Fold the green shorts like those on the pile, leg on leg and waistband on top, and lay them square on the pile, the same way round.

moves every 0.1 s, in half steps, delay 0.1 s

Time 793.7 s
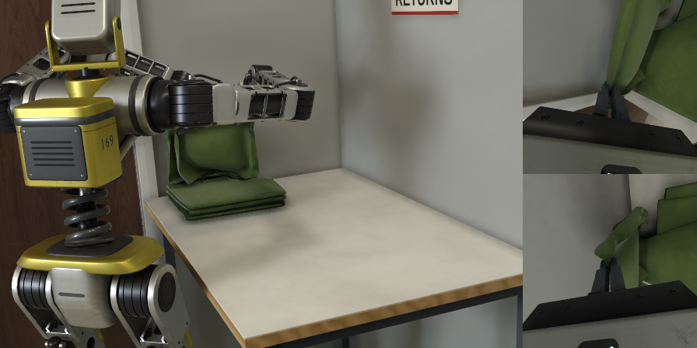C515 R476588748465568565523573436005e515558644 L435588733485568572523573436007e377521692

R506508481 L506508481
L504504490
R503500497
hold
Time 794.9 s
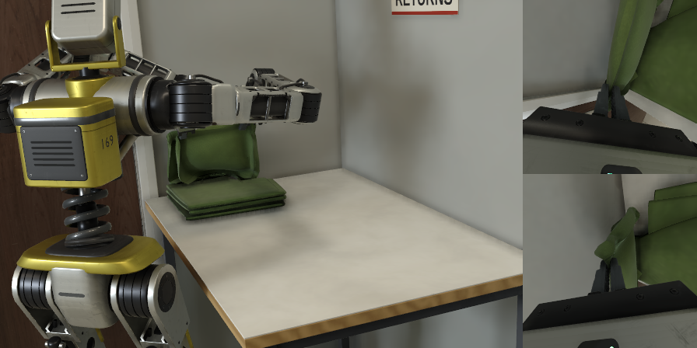C515 R478590743465568564523573436005e519560639 L436590728485568572523573436007e379522691

R510520477 L508520475
R511526469503500503500 L511528469503500503500
R512530468503500503500 L510532467504500501500
R513532466504500501500 L512532465504500501500
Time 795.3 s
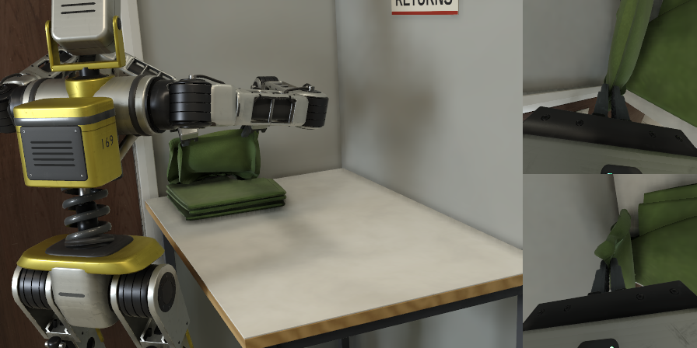C515 R479595738465567566523574437005e522562635 L438595723484567573523574437007e383524691

R513534466 L512532465
R513536464503500503500 L512534465503500503500
R513536464503500503500 L513536464504500501500
R514536462504500501500 L513538461504500501500
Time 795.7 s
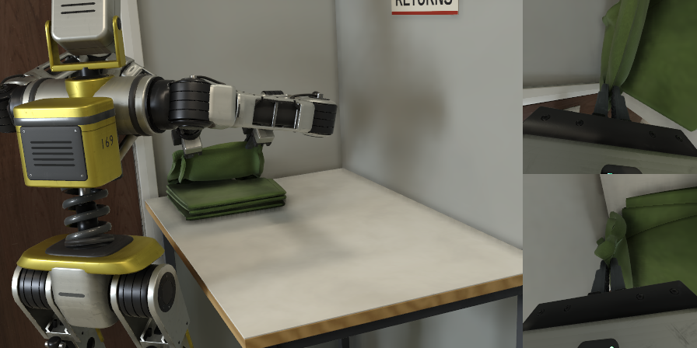C515 R482602731464565567522576439005e526565627 L441602715484565575522576439007e389528689

R514536462504500501500 L511536462504500501500
R513536464504500501500 L513536464503500503500e528544492
R513534466504500501500 L512534465505498504500e525546493
R513534466506500502500 L512534465506498502500
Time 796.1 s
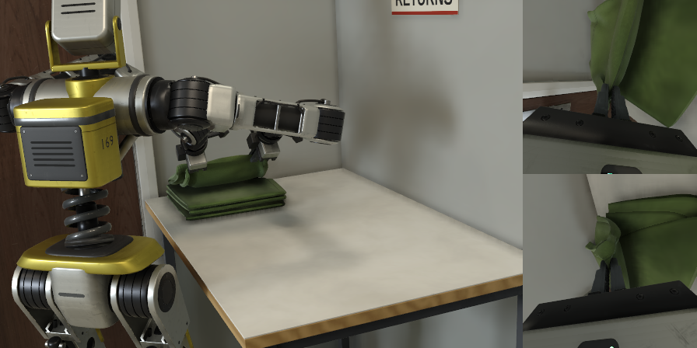C515 R485610723464562569522578441005e529568618 L444610707483562576521578441007e396535687

R513532466506500502500 L512532465506500502500e525540487
R512532465506500502500 L512532465504500501500e519550490
R512530468 L512530468504500501500e519542487
R509526474504500501500 L511526472504500501500e520532486
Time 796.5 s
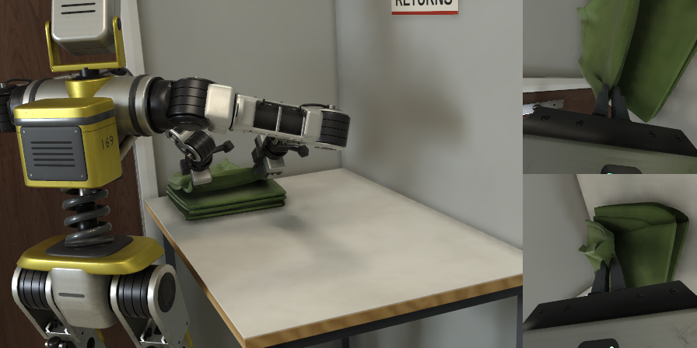C515 R488617715463559572520581444005e531569610 L446617700482559579521580444007e401545684

R507520480 L506518478504500501500e512530489
R505512485 L503512487e504522495
R504506493502500501500 L502506491e503516497
L501504496e501510498
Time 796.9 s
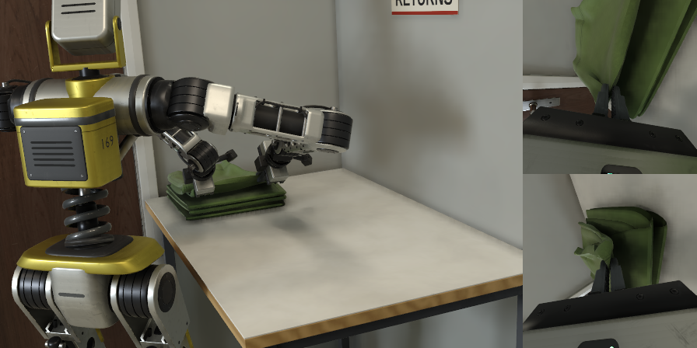C515 R489621711462557573520582446005e531570606 L448621696482557580520582446007e404551682

R501502498 Le500506500
hold
hold
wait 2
R504506493 L504506493502500501500
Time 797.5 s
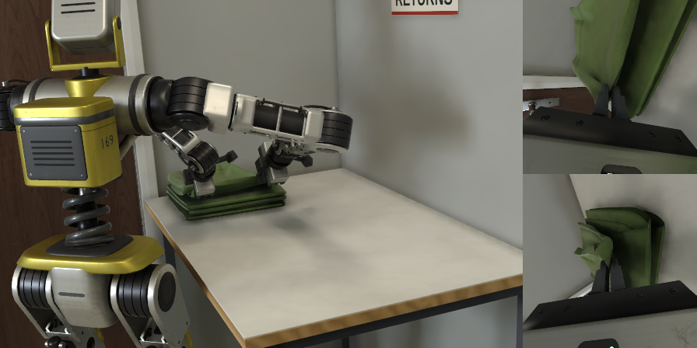C515 R489621711462557573520582446005e531570605 L448621696482557580520582446007e404552682

R509510487502500501500 L507512485
R512514484 L509514481503500503500e512522486
R512514484503500500500 L509512484e506530490
R509512487 L507512485e505530491
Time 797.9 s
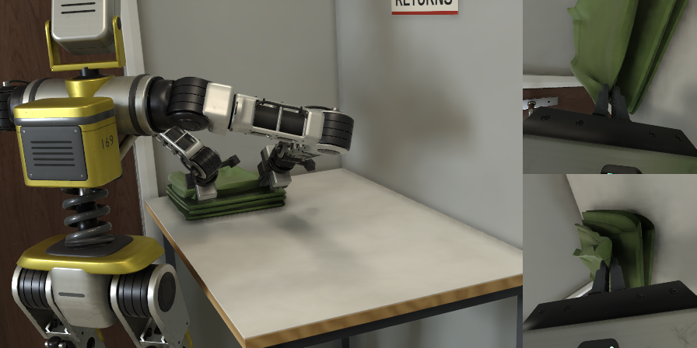C515 R491624709462556573519582447005e532570603 L449624693481556581519583447007e406555680

R505508488 L505510488e502522494
R504504493 L504506493
hold
hold
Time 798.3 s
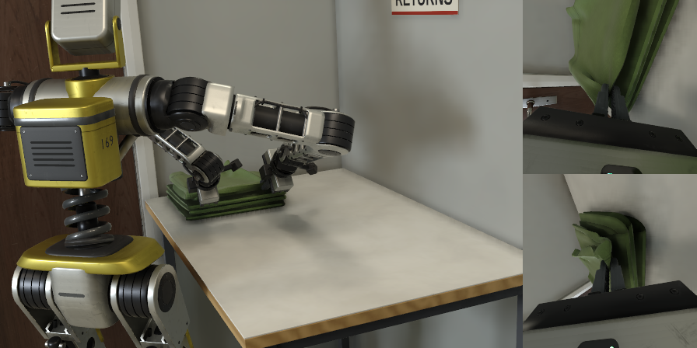C515 R492625707462556574519583447005e532570601 L450625691481555581519583448007e406560679

hold
R500496503500500500513 L499498502498500499511
R499490507500500500525 L499492504498500499523
R499486507 L498488506
R498486506500500500506 L498488506500500500506
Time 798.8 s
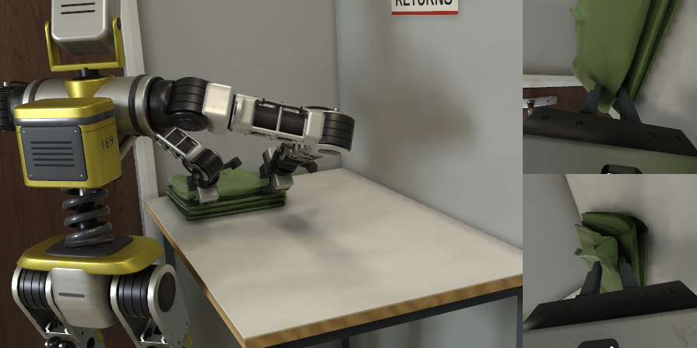C515 R492624707462556574519583447030e532570601 L450624692482556581519583447030e406559679

R500486497 L500484500498500499500
R502484489496500499504 L504482493497500497504
R507480482491500498500 L506480484493500496500
R507476480488498495504 L507478480487500497504
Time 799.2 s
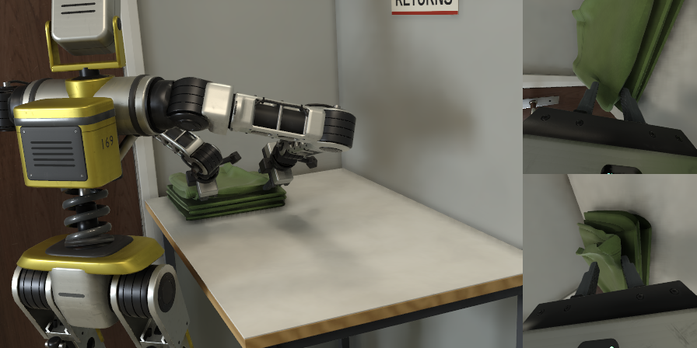C515 R492620706463558572520581445041e533567600 L451620690483559579520581445040e405556681

R507474480482498493500 L507472480481500494500
R506468481475500492504 L509466481477498490504
R503458487469500489500 L506458487472498489500
R502450491466500487504 L502450491468500488504
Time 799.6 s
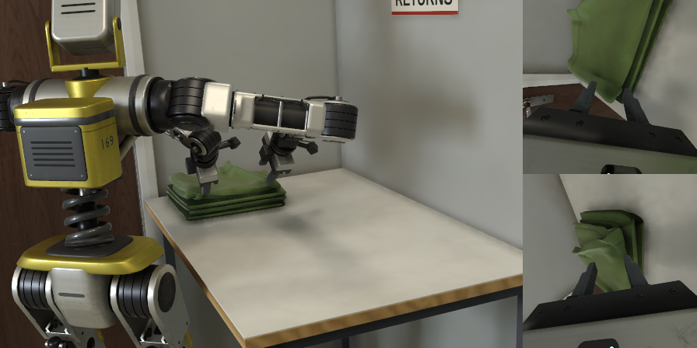C515 R494613702466572561525569432049e534562600 L452613686486572568525569432048e401552685

R500444497465500488500e499472547 L500446497465500488500e456458536
R499442502465500488504e501480533 L500442503465500488504e454454529
R499446504469500489500e491476559 L500444506469500489500e456466526
R496454507475500492500 L498452506477500490500
